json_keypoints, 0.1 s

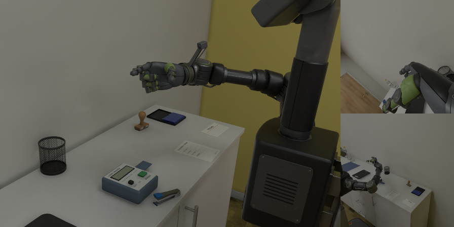R 423 -34 1166, -31 95 3, 95 31 1, 61, tips 16 -2 113, 17 100 109, 6 50 74, -12 46 67, -26 44 63. Camera -23 726 1425, 42 -83 -38, -88 -48 7
{"arm": {"points": [459.9, -147.9, 1162.4, 384.5, -46.2, 1165.2, 461.2, -21.3, 1166.4], "thumb": [16.1, -1.9, 113.3], "index": [17.3, 99.9, 108.7], "middle": [6.2, 50.0, 73.5], "ring": [-12.2, 46.1, 66.8], "little": [-26.0, 43.6, 62.9]}}

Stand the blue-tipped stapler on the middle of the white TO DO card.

{"arm": {"points": [459.9, -147.7, 1162.5, 384.3, -46.1, 1165.3, 461.4, -21.1, 1166.4], "index": [17.9, 100.2, 108.6], "middle": [6.2, 50.0, 70.5], "ring": [-12.2, 46.1, 63.8], "little": [-26.0, 43.6, 57.9]}}
